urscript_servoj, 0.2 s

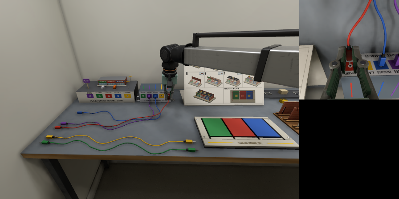R joints 51 86 208 223 -3 -83 40, 603 -712 65, 0 -8 -100, 100 -1 0, 11. Torso joints 666. Base. Camera 660 -56 421, 6 -87 -49, -100 -5 -3
servoj([0.8978, 1.4991, 0.208, 0.223, -0.0497, -1.4410, 0.6925])
rq_move(226)
set_torso([0.666])
set_base([0.000, 0.000, 0.0000])

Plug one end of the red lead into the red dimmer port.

servoj([0.9000, 1.4903, 0.209, 0.224, -0.0544, -1.4245, 0.6805])
rq_move(255)
set_base([0.000, 0.000, -0.0003])
